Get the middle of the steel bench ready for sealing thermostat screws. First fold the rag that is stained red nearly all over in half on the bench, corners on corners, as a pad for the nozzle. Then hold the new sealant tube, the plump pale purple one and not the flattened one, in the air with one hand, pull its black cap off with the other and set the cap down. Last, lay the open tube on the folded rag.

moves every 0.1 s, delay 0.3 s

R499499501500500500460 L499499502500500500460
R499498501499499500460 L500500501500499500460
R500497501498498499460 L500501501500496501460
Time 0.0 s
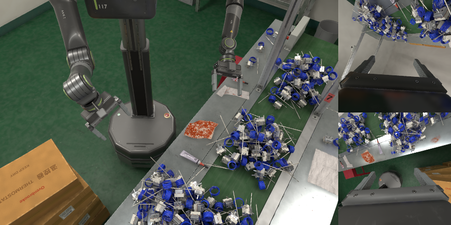C553 R449697380537593499432526431110e410677445 L558713433494538408595531506110e573662549

R501495501497496498500 L499503500501492503500
R502493500497495497460 L499506499502487505500
R502492499496494497460 L498509498503484506460
R503492499494492497460 L498511498504484506460
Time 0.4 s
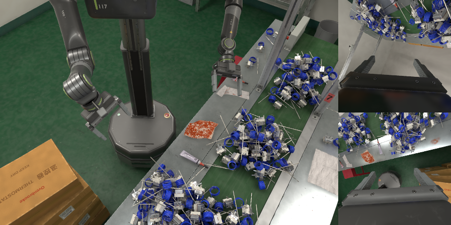C553 R450696380539592497435525428094e410677445 L558714432499539408594533513099e571665550

R504491499494492496460 L498511498504483506470
R504490499494492496500 L498510499503482506500
R503490499494492497500 L498510499503483506500
R503490499494492497500 L498510498503483506500
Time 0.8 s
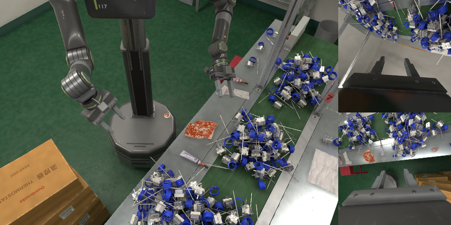C553 R451693379543590495445522420037e410677444 L558719431518544412584540537041e560679550

R503490499494492496500 L498511498503482506500
R504490499494492496500 L498511499503482506500
R504490499494492496500 L497510499503483506500
R504490500495491497500 L497510499503483506500
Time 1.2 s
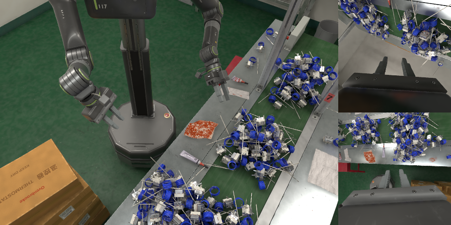C553 R453689378549587493456517412026e409676444 L557724430536551422567545560040e547692545

R503491500495491497500 L497511500503482507500
R503491499494492496500 L497511500503482506500
R503490499494492496500 L497510500503483506500
R504489500494492496500 L497510500503483506500
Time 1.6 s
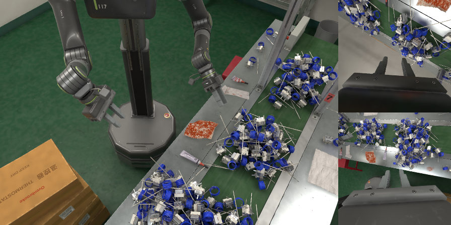C553 R455685377554584492469511406026e408675443 L556729429550559436543547577040e535701537

R504490500494492496500 L497511500503482506500
R504490500494492497500 L496510500503482506500
R503490500494492497500 L495510500504483506500
R503490500494492496500 L495510500504483506500
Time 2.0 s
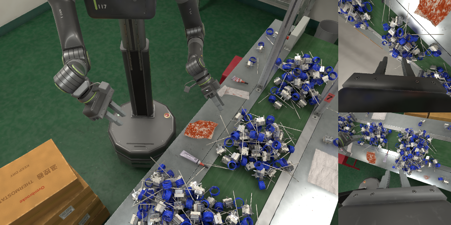C553 R457681376559580491481503402026e407674442 L555734428559566454517546587040e527706527

R503490500495492496500 L495510500503482506500
R503490500495492496500 L495510500503482507500
R504490500494492496500 L495510500503483507500
R504490500494491497500 L495510500503483506500
